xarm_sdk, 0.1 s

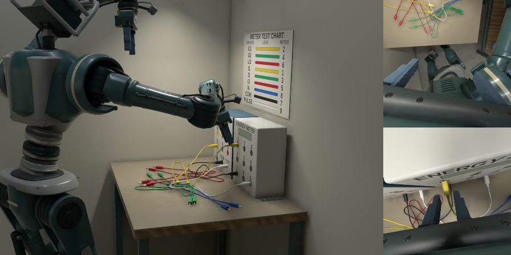R 543 -350 176, 32 -22 -92, -58 -82 -1, 26. L 257 -132 507, -8 -12 -99, -76 -63 14, 110. Base. Camera -770 -1243 520, 76 62 -19, 63 -77 1
right.set_servo_cartesian([543.1, -350.5, 175.6, -179.5, -22.8, -35.6])
right.set_gripper_position(199)
left.set_servo_cartesian([256.5, -132.0, 506.8, 172.1, -2.6, -49.8])
left.set_gripper_position(850)
base.move(0.0, 0.0, 0.0)

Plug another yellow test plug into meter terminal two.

right.set_servo_cartesian([515.3, -320.3, 198.0, -179.3, -16.7, -42.1])
left.set_servo_cartesian([256.6, -131.7, 506.9, 172.1, -2.6, -49.8])
